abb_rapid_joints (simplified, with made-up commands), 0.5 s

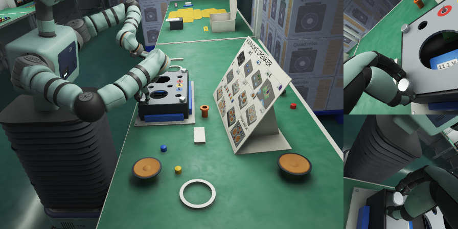R joints 77 52 -51 94 159 -121 -43, 456 -136 97, 0 0 -100, -82 57 0, 32, tips 12 17 105, 18 62 105, 3 62 106. L joints 104 59 -88 132 101 -118 165, 460 144 98, 0 0 -100, -88 -48 0, 32, tips 13 -17 104, 17 -62 106, 3 -62 105. Torso joints 169. Base. Camera 672 -1042 612, -10 83 -54, 99 5 -9
T_ROB_R: MoveAbsJ [76.7,51.9,-51.5,93.9,158.6,-121.2,-43.1], v10, fine, tool0;
T_ROB_R: g_MoveTo 32.1;
T_ROB_R: Set_thumb [12.5,17.1,104.5];
T_ROB_R: Set_index [18.0,61.8,105.4];
T_ROB_R: Set_middle [3.5,61.8,105.6];
T_ROB_L: MoveAbsJ [104.4,59.2,-88.2,131.9,101.1,-117.6,165.1], v10, fine, tool0;
T_ROB_L: g_MoveTo 32.0;
T_ROB_L: Set_thumb [13.1,-17.2,104.4];
T_ROB_L: Set_index [17.3,-61.8,105.6];
T_ROB_L: Set_middle [3.0,-61.8,105.1];
Set_torso [169.3];
Set_base [0.0,0.0,0.0];

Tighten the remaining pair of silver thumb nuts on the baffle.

T_ROB_R: MoveAbsJ [76.9,51.9,-51.6,94.1,158.4,-121.3,-42.9], v10, fine, tool0;
T_ROB_R: g_MoveTo 21.9;
T_ROB_R: Set_thumb [12.5,22.1,104.5];
T_ROB_R: Set_index [18.0,56.8,105.4];
T_ROB_R: Set_middle [3.5,55.8,105.6];
T_ROB_L: MoveAbsJ [104.7,58.9,-88.5,131.5,101.9,-118.0,165.4], v10, fine, tool0;
T_ROB_L: g_MoveTo 22.1;
T_ROB_L: Set_thumb [13.1,-22.2,104.4];
T_ROB_L: Set_index [17.3,-55.8,105.6];
T_ROB_L: Set_middle [3.0,-56.8,105.0];
Set_base [-0.1,0.0,0.0];
